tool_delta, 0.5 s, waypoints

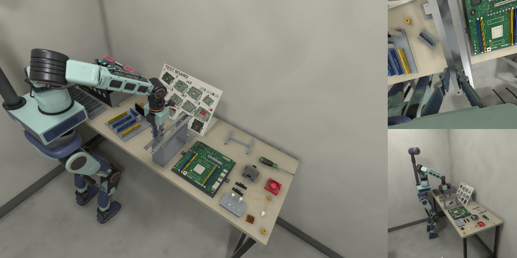R -91 817 698, 0 100 0, 83 0 -56, 17. Base. Camera 1009, 8 73 68, 99 -11 0

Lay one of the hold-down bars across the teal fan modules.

R512478474500501495492 B500500500
